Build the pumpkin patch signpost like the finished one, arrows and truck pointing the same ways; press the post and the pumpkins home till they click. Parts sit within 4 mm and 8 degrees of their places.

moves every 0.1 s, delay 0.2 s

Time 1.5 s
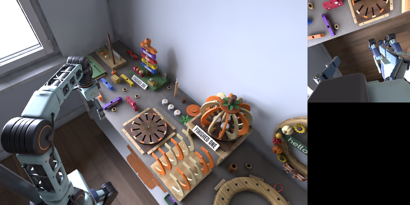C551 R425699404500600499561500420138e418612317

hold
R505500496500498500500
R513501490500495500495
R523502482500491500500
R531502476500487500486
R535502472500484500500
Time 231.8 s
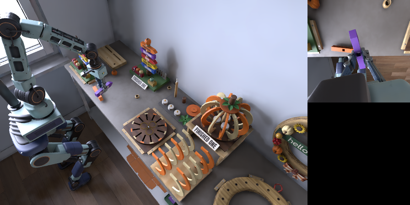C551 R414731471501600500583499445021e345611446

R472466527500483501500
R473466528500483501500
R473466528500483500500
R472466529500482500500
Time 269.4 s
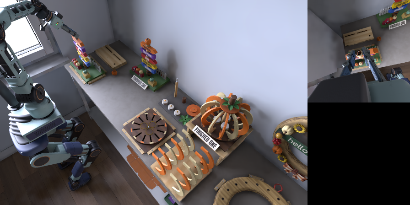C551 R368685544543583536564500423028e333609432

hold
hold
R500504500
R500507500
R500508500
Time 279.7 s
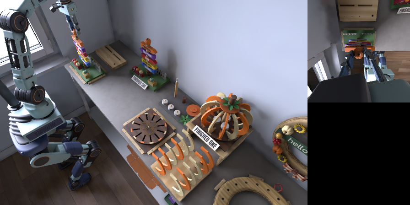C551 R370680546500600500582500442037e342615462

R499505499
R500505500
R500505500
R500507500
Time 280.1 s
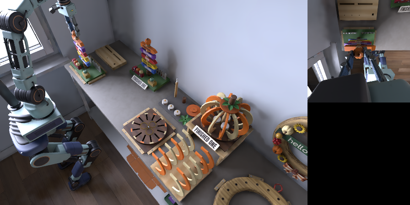C551 R369681546500600500582500442037e341615461

R500509500
R500512500
R500514501
R500500501
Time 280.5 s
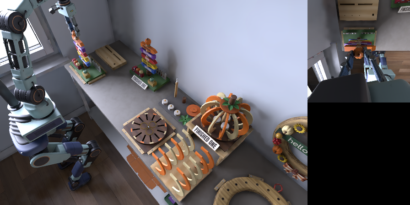C551 R369681546500600501582501442037e341615461

hold
hold
hold
hold
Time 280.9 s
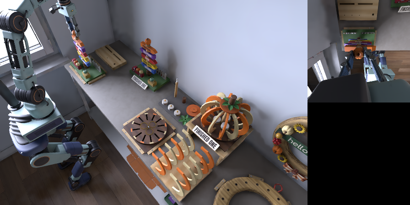C551 R369682546500600500582500442037e341615461

hold
R500501500
R500503499
R500505499
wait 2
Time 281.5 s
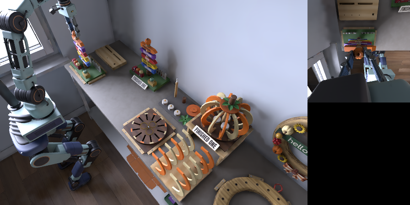C551 R369683546500600500582500442037e341615461

hold
R500501500
R500503500
R500505500
R500506500
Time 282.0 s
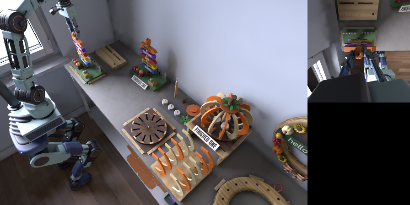C551 R369683545500600500582500442037e341615461

R501507500
R501508500
R501510500
hold
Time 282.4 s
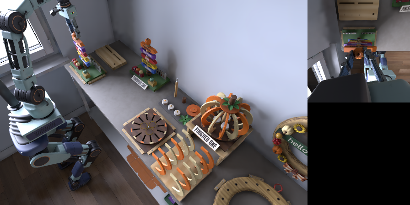C551 R369684545500600501582501442037e341615461

R501501501500500500500
R501501501499500500500
hold
hold
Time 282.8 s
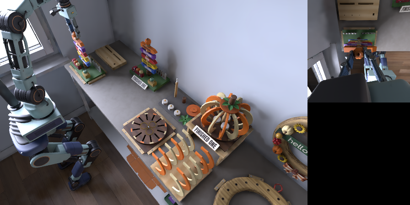C551 R369684546500600502582501442037e341615460

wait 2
R501502500
R501504500499500500500
R501506500
R501508500
R501510500
R501512500499500501500
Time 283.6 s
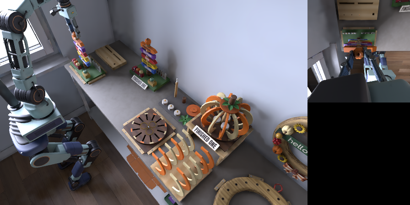C551 R369684546500600501582500442037e341615461

R501515500
R501516500
R501515501498500500500
hold
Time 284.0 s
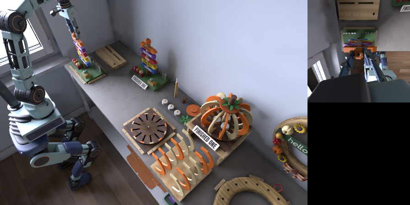C551 R369685545500600501582501442038e341615461

hold
hold
R501501501500500500500
hold
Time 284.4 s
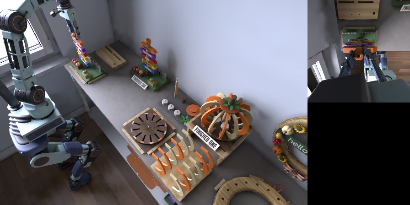C551 R369686545500600500582500442037e341615461

hold
hold
R500500500
hold
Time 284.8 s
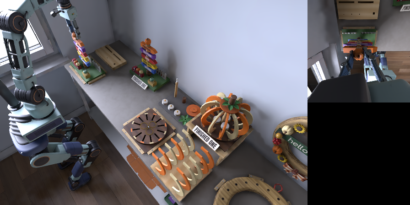C551 R369686545500600500582500442037e341615461

hold
hold
R501500501500500500512
hold
hold
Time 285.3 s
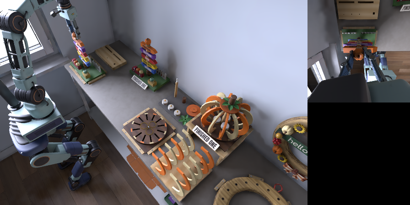C551 R369686545500600500582500442037e341615461

hold
hold
hold
R500495499499500500500
R500486499
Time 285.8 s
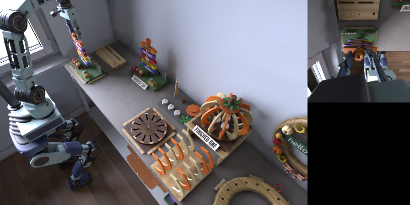C551 R369686546500600500582500442049e341615461

R498472497
R492462493500500500509
R479466482
R467478473500500500524
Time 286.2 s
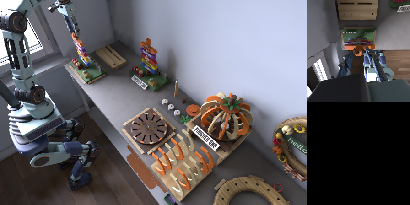C551 R369677545500600500582500442049e341615461

R462484468
R466488471499500501513
R473492478
R482495485
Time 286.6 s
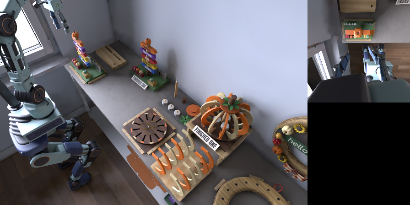C551 R355667533500600500582500442075e336611449

R491497493
hold
hold
R500500500500500500500
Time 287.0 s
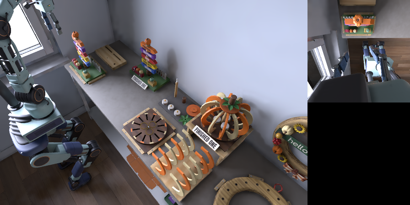C551 R348665528499600500582500442079e334610442

hold
hold
hold
hold
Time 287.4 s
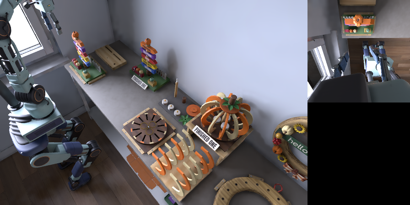C551 R348665528499600500582500442079e334610442

hold
hold
hold
hold
